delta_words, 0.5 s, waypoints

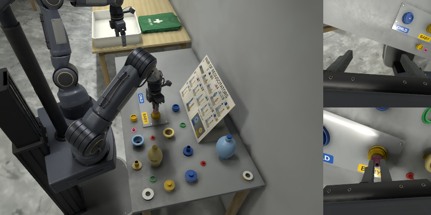R -45 947 913, 0 100 0, 58 0 -81, 13. L -238 676 1194, 0 100 0, 44 0 -90, 110. Base. Camera 1749, -1 72 70, 100 1 0

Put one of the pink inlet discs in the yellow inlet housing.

R down 6 away 1 tipaway 0 close 12 L right 0 tipaway 0 B500500500
